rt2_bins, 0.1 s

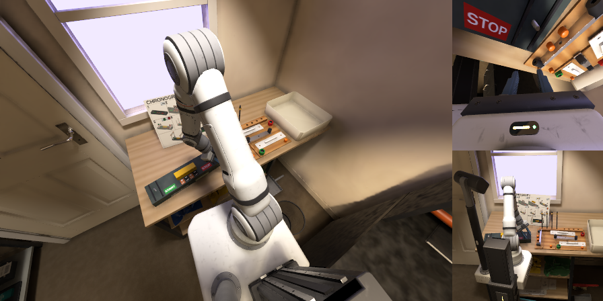R 403 -26 107, -17 -51 -84, 74 -63 23, 38. Base. Head -23 54. Camera -9 121 776, 54 -23 -81, -39 -92 0

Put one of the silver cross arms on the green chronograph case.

0 127 123 126 126 132 142 166 128 128 128 128 128
